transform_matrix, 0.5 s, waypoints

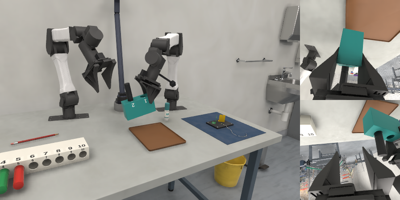R 309 -154 212, 52 40 -76, -53 84 8, 60. L 303 57 148, 0 -43 -90, 100 2 -1, 50. Camera 1154 -266 421, -89 34 -29, 34 94 5
right matrix: -0.673 -0.529 0.516 0.309 -0.357 0.844 0.399 -0.154 -0.647 0.084 -0.758 0.212; gripper: 0.060
left matrix: -0.025 1.000 0.004 0.303 0.904 0.024 -0.426 0.057 -0.426 -0.007 -0.905 0.148; gripper: 0.050

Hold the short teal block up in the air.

right matrix: -0.759 -0.278 0.589 0.334 -0.231 0.960 0.156 -0.239 -0.609 -0.017 -0.793 0.217
left matrix: -0.187 0.975 0.120 0.306 0.935 0.214 -0.282 0.064 -0.301 0.060 -0.952 0.146; gripper: 0.040
